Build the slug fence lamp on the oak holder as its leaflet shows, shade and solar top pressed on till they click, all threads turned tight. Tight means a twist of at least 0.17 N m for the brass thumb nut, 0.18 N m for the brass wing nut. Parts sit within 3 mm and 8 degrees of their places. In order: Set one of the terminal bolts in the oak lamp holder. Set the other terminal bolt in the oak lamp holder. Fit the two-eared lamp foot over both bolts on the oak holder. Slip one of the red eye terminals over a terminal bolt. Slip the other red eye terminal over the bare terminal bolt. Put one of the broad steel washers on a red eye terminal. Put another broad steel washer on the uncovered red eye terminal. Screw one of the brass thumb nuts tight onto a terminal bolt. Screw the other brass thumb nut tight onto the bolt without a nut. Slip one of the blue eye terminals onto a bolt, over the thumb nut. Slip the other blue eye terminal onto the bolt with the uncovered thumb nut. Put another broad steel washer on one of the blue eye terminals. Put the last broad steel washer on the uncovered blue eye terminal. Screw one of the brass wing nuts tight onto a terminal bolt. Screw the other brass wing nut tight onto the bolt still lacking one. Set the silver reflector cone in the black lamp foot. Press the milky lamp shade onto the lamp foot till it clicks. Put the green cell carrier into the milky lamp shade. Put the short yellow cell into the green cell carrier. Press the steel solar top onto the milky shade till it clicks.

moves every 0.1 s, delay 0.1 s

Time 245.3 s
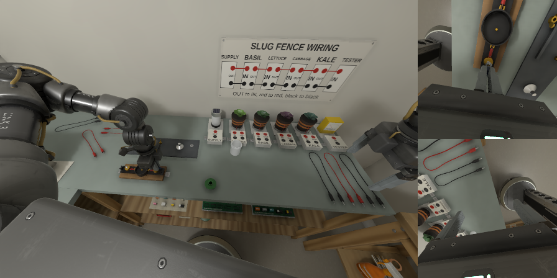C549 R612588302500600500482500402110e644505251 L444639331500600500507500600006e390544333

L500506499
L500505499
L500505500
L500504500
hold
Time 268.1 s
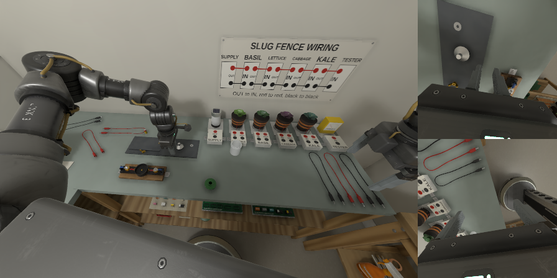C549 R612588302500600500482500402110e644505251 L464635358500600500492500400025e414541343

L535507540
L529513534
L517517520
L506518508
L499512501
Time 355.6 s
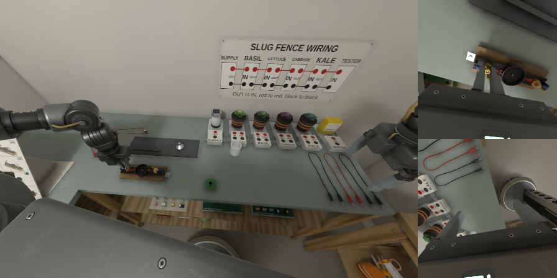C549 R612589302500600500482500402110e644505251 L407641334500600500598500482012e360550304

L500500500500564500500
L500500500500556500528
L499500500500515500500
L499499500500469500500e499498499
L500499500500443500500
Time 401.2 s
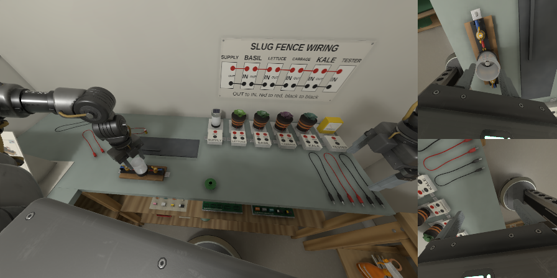C549 R612588302500600500482500402110e644506251 L424630333500600500552500585061e371540316

hold
hold
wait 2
L500490500
L503480500500500500470
L517475505
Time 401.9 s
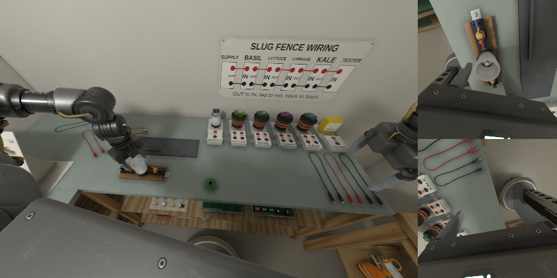C549 R612588302500600500482500402110e644505251 L424628332500600500552500585066e371538315

L534477509
L550484514
L559493517e555483540
L563499515e560488539
L563500511e561492534
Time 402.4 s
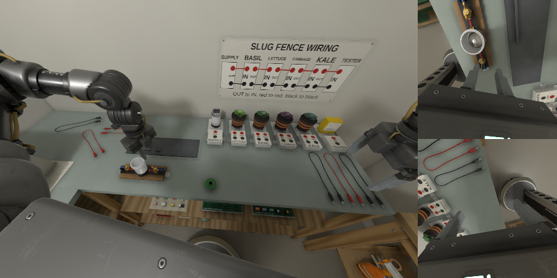C549 R612588302500600500482500402110e644506251 L445620339499600500552500585036e393530332

L563500502500500499500e561494528
L561500494e561495522
L561500484e562496518
L558500477e561497513
L555501469
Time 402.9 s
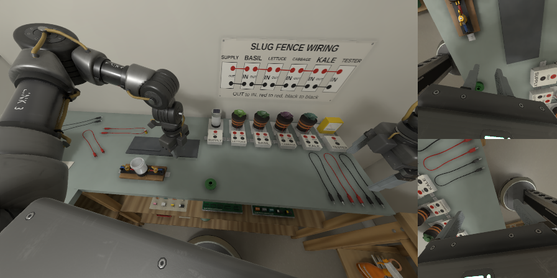C549 R612588302500600500482500402110e644506251 L477620336499600500552500585036e425527343

L552503465
L549510463
L544520465
L531534475
L517542487e528533502
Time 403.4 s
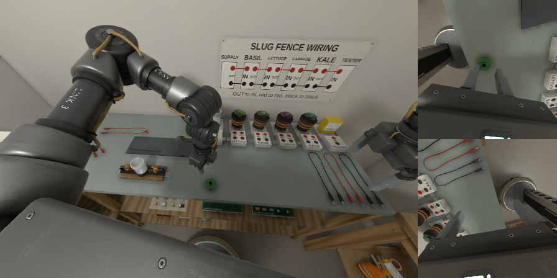C549 R612588302500600500482500402110e644505251 L501626319499600500552500585036e455534345

L506538495
L500526500
L499514500
hold
hold
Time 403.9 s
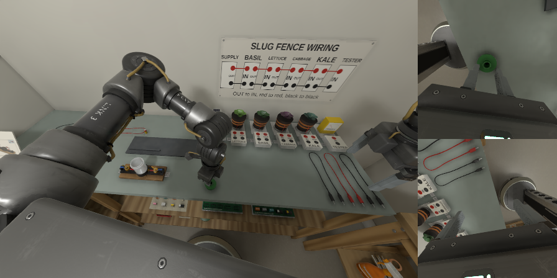C549 R612588302500600500482500402110e644505251 L504640317500600500552500585036e459543345

hold
hold
hold
hold
hold
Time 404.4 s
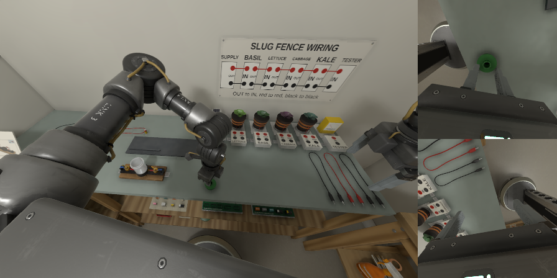C549 R612588302500600500482500402110e644505251 L504640317500600500552500585036e459543345

L499510500
L499519499
L499521499
L499515500
L500509500
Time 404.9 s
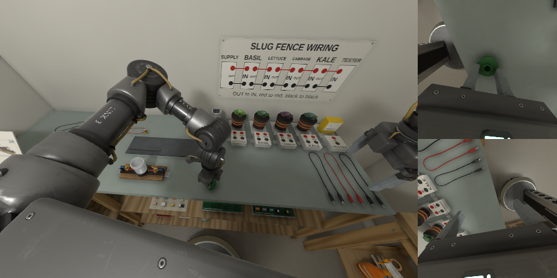C549 R612588302500600500482500402110e644505251 L504646317500600500552500585036e459549346

hold
hold
hold
L499500500500500500464
hold
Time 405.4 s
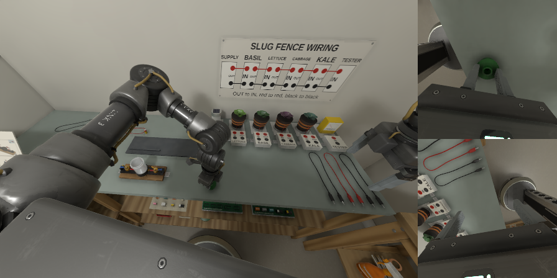C549 R612588302500600500482500402110e644505251 L504648317500600500552500585032e459550346

hold
hold
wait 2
L500496500
L500491500
L498482501
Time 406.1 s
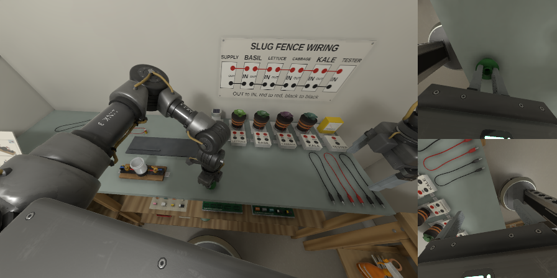C549 R612588302500600500482500402110e644505251 L504647317500600500552500585021e459549346

L496472503
L491462508500501500500e484465500
L484456512500502500500e475459499
L474456519500505500500
L466461525500507500500
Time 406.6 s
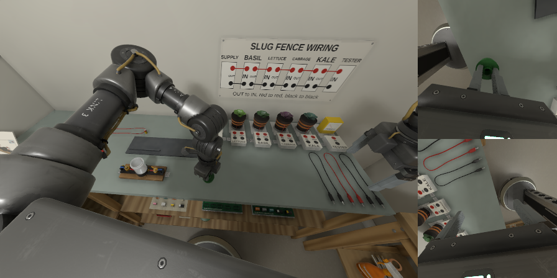C549 R612588302500600500482500402110e644506251 L499630321500600501554499584021e448533346

L457471531500509500500
L449481533500511501500
L443491530500512501500e436492489
L439496526500512500500
L436498517500512500500
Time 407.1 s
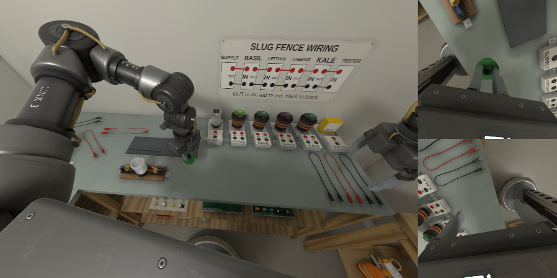C549 R612588302500600500482500402110e644506251 L475619336500600500568500573021e416526341

L434499508500513500500
L433500499500513501500
L435501492500512501500e438505466
L440501487500510501500
L447502486500509500500
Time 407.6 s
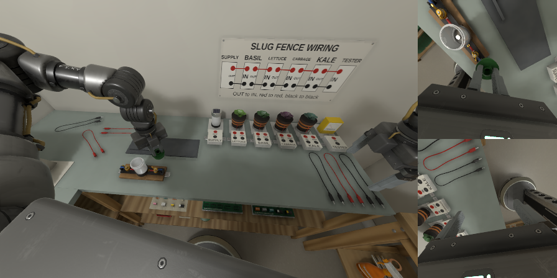C549 R612588302500600500482500402110e644506251 L442619337500600500582500557021e383530325

L458503488500507501500
L468504490500506501500
L481504494
L490503497500502500500
hold
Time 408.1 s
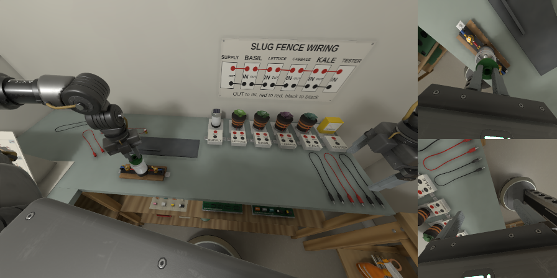C549 R612588302500600500482500402110e645506251 L425621332500600500588500548021e370535314

hold
hold
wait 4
L500501501
L499503502
L498504502
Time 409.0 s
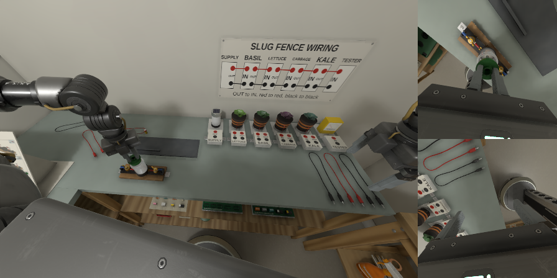C549 R612588302500600500482500402110e644506251 L424622332500600500588500548021e370535314

L498505502
L499506501
L500506500
L501506500
L500506500
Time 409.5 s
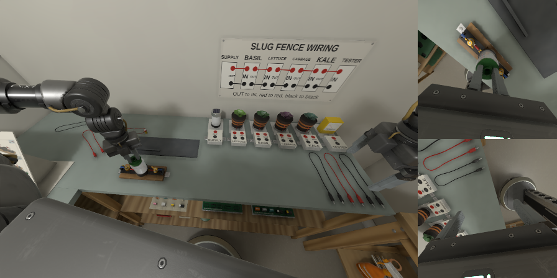C549 R612588302500600500482500402110e644506251 L424624333500600500588500548021e370537314

L500506500
L500505499
L500505499
L500507499
L500506500
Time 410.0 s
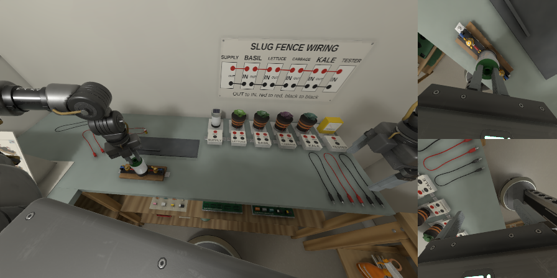C549 R612588302500600500482500402110e644506251 L424627333500600500588500548021e370538315

hold
hold
L500501500500500500511
hold
hold
hold
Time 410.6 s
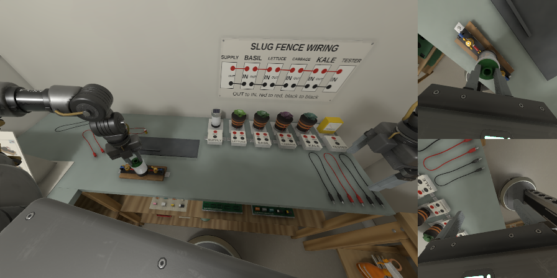C549 R612588302500600500482500402110e644506251 L424628332500600500588500548032e370539315

hold
hold
L500489500
L499479504500500500496
L494478523e501486498
L489485544
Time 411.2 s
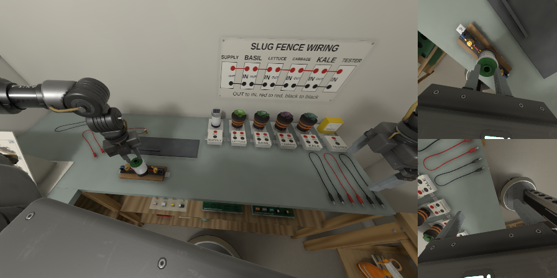C549 R612588302500600500482500402110e644506251 L423622336500600500588500548028e370536314

L485492559
L484498565
L482501568
L482501568e527495524
L483500568
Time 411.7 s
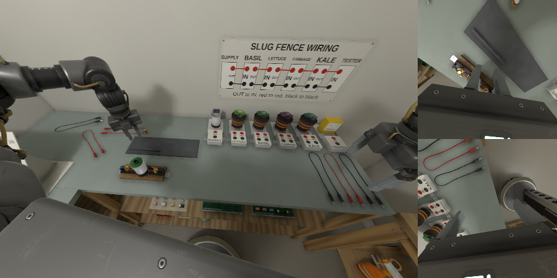C549 R612588302500600500482500402110e644506251 L415620367501600499588500548028e379534322

L483500568
L484505565
L485511561e555510534
L489526544
L494542525
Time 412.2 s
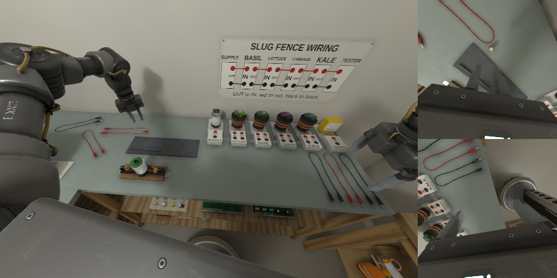C549 R612588302500600500482500402110e644506251 L407625398501600499588500548028e403537338

L497545508
L498536502e504530504
L499521500e500519501
Le499509500
hold
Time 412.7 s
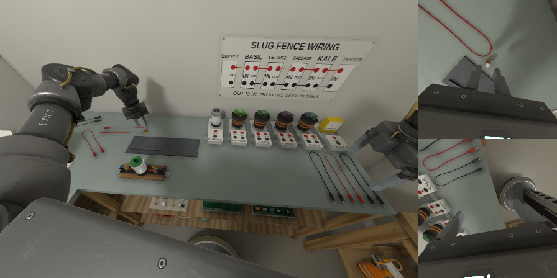C549 R612587302500600500482500402110e644505251 L407638400500600500588500548028e406548341

hold
hold
hold
hold
hold
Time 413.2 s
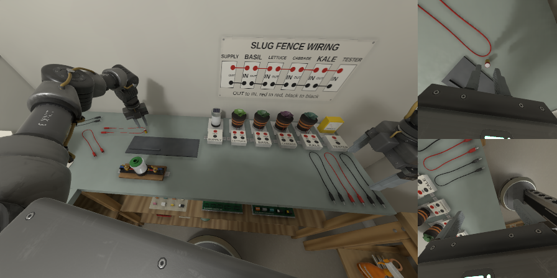C549 R612587302500600500482500402110e644505251 L407638400500600500588500548028e406548341

hold
L500510499
L500521499
L500523500
L500517501
L500509500
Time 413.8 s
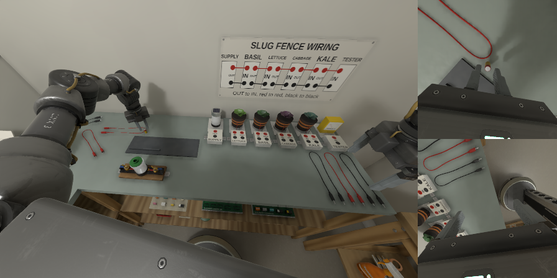C549 R612587302500600500482500402110e644505251 L407645400500600500588500548028e408553342

L500503499
hold
hold
L500500500500500500472
hold
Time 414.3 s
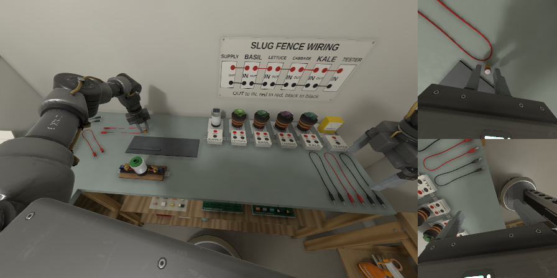C549 R612587302500600500482500402110e644505251 L407647400500600500588500548028e408554342

hold
hold
hold
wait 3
L500496500
L500492500
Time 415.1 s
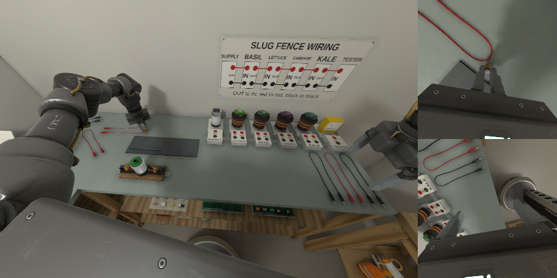C549 R612587302500600500482500402110e644505251 L407647400500600500588500548013e407554342

L501483498
L502474494
L503463488500499500500
L504457481500497500500
L507455471500494500500
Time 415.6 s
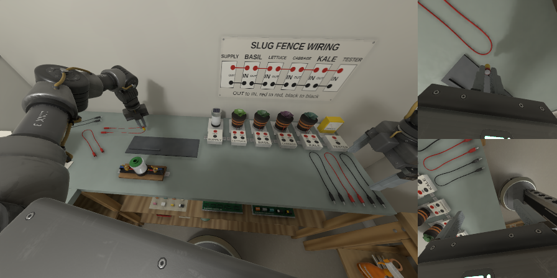C549 R612587302500600500482500402110e644505251 L407635397500600500587500549013e399543337

L510458461499492500500
L512465452499489500500e463475472
L513474446499487500500e466477471
L515484440499485499500e469481471
L516491436499485499500e472490473
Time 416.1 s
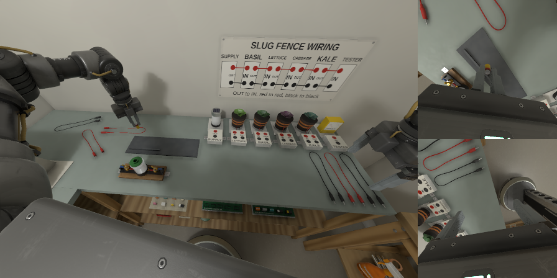C549 R612587302500600500482500402110e644505251 L413617375499600501578500563013e381531323

L517497435499485499500e475498476
L516500437499486500500
L515502441498487500500
L514503447498488500500
L512504458499490499500
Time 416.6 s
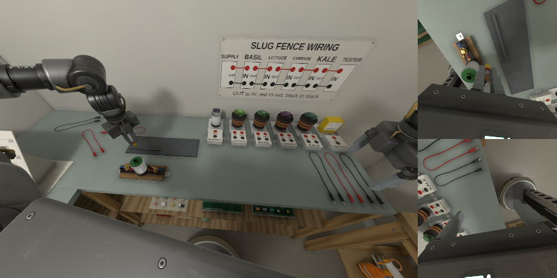C549 R612587302500600500482500402110e644505251 L421616344499600501560500580013e371532314

L508504469499493499500
L505504480499495500500
L502504489
L501502495499499500500
hold
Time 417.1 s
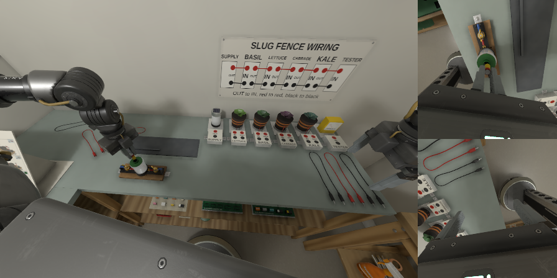C549 R612587302500600500482500402110e644505251 L424617332499600500552500585013e370533313

hold
L500500500
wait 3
L500501500
L500503500
L500505500
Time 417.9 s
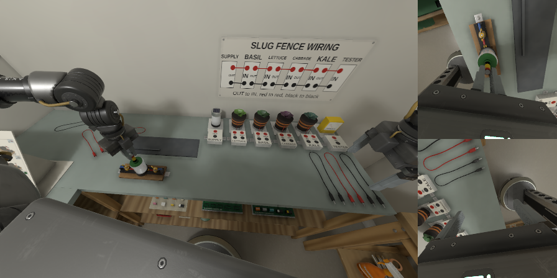C549 R612587302500600500482500402110e644505251 L424618332500600500552500585013e370533313

L499505500
L499505500
L500505500
L500506500
L500506500
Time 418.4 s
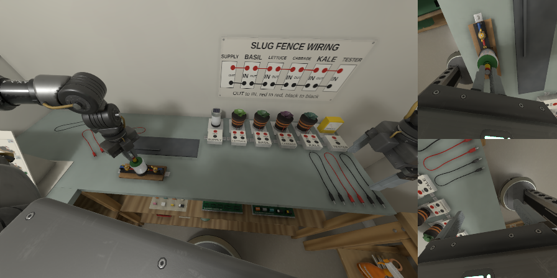C549 R612587302500600500482500402110e644505251 L424621332500600500552500585013e370535314

L500505500e499498500
L500505500
L500505500
L500505500
L500505500
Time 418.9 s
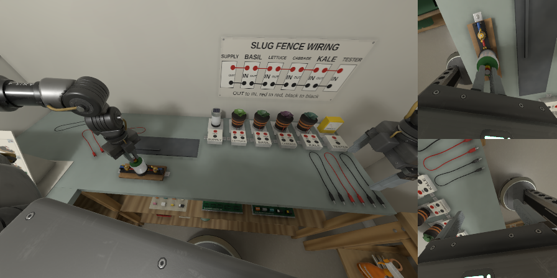C549 R612587302500600500482500402110e644505251 L424623332500600500552500585013e370535314

L500505500
L500504500
hold
hold
L500501500501500500511
hold
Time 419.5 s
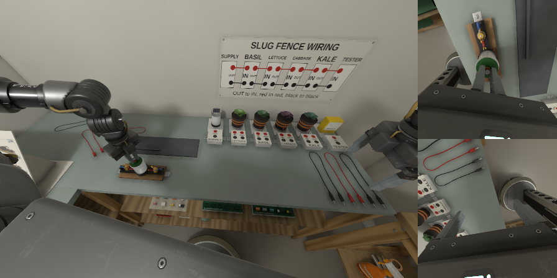C549 R612587302500600500482500402110e644505251 L424625333500600500552500585013e370536315

hold
hold
L500500500
hold
hold
L500489500
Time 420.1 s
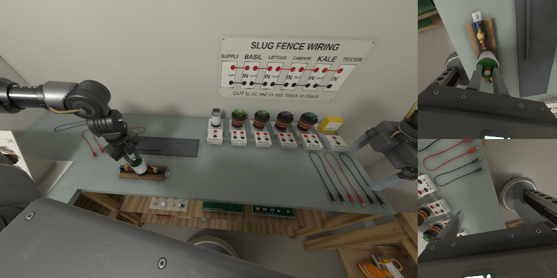C549 R612587302500600500482500402110e644505251 L424625332500600501552500585024e370536315

L500479500
L500475500
L500478499e499486495
L500486499499500500500e500489497
Le501494499
